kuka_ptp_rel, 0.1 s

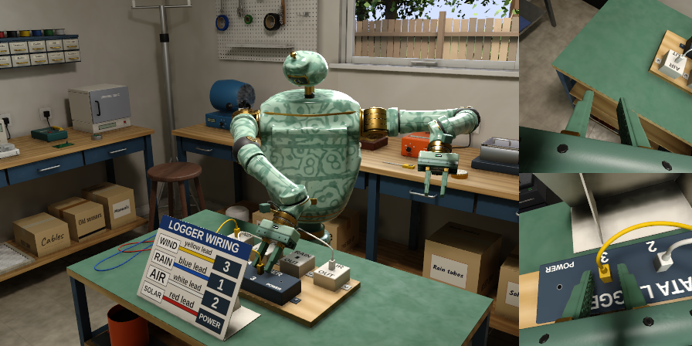R joints 95 -3 -116 42 -143 80 72, 719 -118 962, 59 -41 -70, -57 -82 0, 32. L joints 128 82 -116 119 -117 60 10, 520 365 1106, 67 -19 -71, -27 -96 1, 32. Torso joints 334. Base. Camera 1916 20 1603, -95 -11 -30, -11 99 -3

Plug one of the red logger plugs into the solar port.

R: PTP_REL {A1 0.68, A2 0.46, A3 -0.17, A4 1.67, A5 -0.16, A6 0.77, A7 0.53}
